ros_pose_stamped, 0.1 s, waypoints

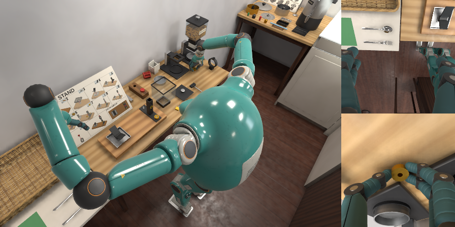R 497 -535 18, 16 -8 -98, 51 86 2, 20, tips 0 -17 144, 12 20 146, -12 19 146. L 333 494 380, 0 -1 -100, 0 -100 1, 126, tips 0 75 145, 12 -74 147, -12 -74 147. Base. Camera -196 552 1059, 40 -48 -79, -73 -68 4
right_pose: {position: {x: 0.4971, y: -0.5352, z: 0.0184}, orientation: {x: 0.265, y: 0.960, z: -0.016, w: 0.088}}
right_gripper: {position: 0.0198}
right_thumb: {thumb_x: 0.0000, thumb_y: -0.0175, thumb_z: 0.1444}
right_index: {index_x: 0.0115, index_y: 0.0196, index_z: 0.1461}
right_middle: {middle_x: -0.0115, middle_y: 0.0192, middle_z: 0.1460}
left_pose: {position: {x: 0.3325, y: 0.4944, z: 0.3797}, orientation: {x: 1.000, y: 0.000, z: 0.001, w: 0.005}}
left_gripper: {position: 0.1261}
left_thumb: {thumb_x: 0.0000, thumb_y: 0.0751, thumb_z: 0.1454}
left_index: {index_x: 0.0115, index_y: -0.0741, index_z: 0.1465}
left_middle: {middle_x: -0.0115, middle_y: -0.0741, middle_z: 0.1465}
base: {forward: 0.0000, left: 0.0000, turn_left: 0.000}

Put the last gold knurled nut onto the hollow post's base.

right_pose: {position: {x: 0.4961, y: -0.5349, z: 0.0204}, orientation: {x: 0.269, y: 0.959, z: -0.016, w: 0.087}}
right_gripper: {position: 0.0060}
right_thumb: {thumb_x: 0.0000, thumb_y: 0.0008, thumb_z: 0.1362}
right_index: {index_x: 0.0115, index_y: 0.0036, index_z: 0.1410}
right_middle: {middle_x: -0.0115, middle_y: 0.0032, middle_z: 0.1400}
left_pose: {position: {x: 0.3323, y: 0.4939, z: 0.3799}, orientation: {x: 1.000, y: 0.000, z: 0.009, w: 0.003}}
base: {forward: -0.0002, left: -0.0004, turn_left: 0.000}
